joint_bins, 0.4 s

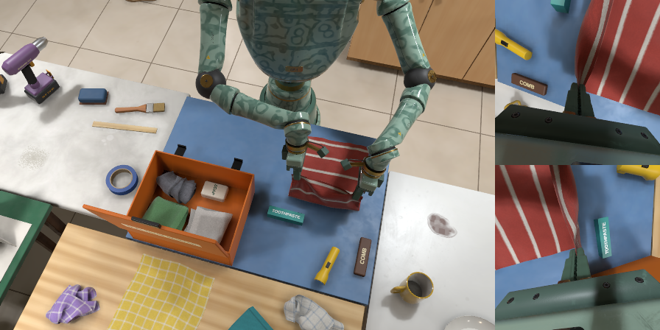R joints 63 8 -80 80 73 -94 19, 503 18 114, 28 8 -96, 94 -20 26, 2. L joints 47 31 -49 78 77 -89 -45, 554 208 88, 23 -19 -95, -94 19 -27, 2. Torso joints 409. Base. Camera 1149 -86 1368, -47 -4 -88, -5 100 -2

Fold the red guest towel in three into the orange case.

116 131 110 157 84 123 163 0 93 146 140 166 91 168 122 4 128 128 128 128
